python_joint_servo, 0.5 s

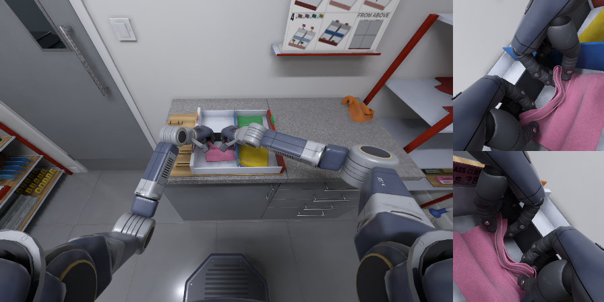R joints 25 68 -97 75 42 -37 39, 602 -3 47, 14 9 -99, 84 52 17, 2, tips 15 38 124, 23 55 125, 6 54 125, -10 43 56, -22 41 51. L joints 15 31 -30 79 29 -61 -18, 601 82 48, 15 -9 -99, -83 53 -17, 1, tips 16 -40 123, 24 -58 125, 5 -55 124, -11 -43 56, -22 -42 51. Torso joints 651. Base. Head 0 52. Camera 110 0 635, 61 0 -79, 0 -100 0
right.servo_j([0.429, 1.181, -1.694, 1.312, 0.736, -0.640, 0.673])
right.gripper.move(0.002)
right.move_thumb(0.015, 0.038, 0.124)
right.move_index(0.023, 0.055, 0.125)
right.move_middle(0.006, 0.054, 0.125)
right.move_ring(-0.010, 0.043, 0.056)
right.move_little(-0.022, 0.041, 0.051)
left.servo_j([0.266, 0.533, -0.529, 1.384, 0.510, -1.058, -0.323])
left.gripper.move(0.001)
left.move_thumb(0.016, -0.040, 0.123)
left.move_index(0.024, -0.058, 0.125)
left.move_middle(0.005, -0.055, 0.124)
left.move_ring(-0.011, -0.043, 0.056)
left.move_little(-0.022, -0.042, 0.051)
torso.move(0.651)
base.move(0.000, 0.000, 0.000)
head.move(0.000, 0.908)

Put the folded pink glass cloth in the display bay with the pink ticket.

right.servo_j([0.427, 1.176, -1.693, 1.301, 0.734, -0.634, 0.667])
right.gripper.move(0.000)
right.move_thumb(0.016, 0.046, 0.121)
right.move_index(0.023, 0.052, 0.124)
right.move_middle(0.006, 0.052, 0.123)
right.move_ring(-0.010, 0.042, 0.060)
right.move_little(-0.021, 0.040, 0.054)
left.servo_j([0.265, 0.535, -0.528, 1.376, 0.511, -1.051, -0.326])
left.gripper.move(0.000)
left.move_thumb(0.016, -0.043, 0.121)
left.move_index(0.023, -0.056, 0.124)
left.move_middle(0.006, -0.055, 0.123)
left.move_ring(-0.011, -0.042, 0.060)
left.move_little(-0.021, -0.041, 0.053)
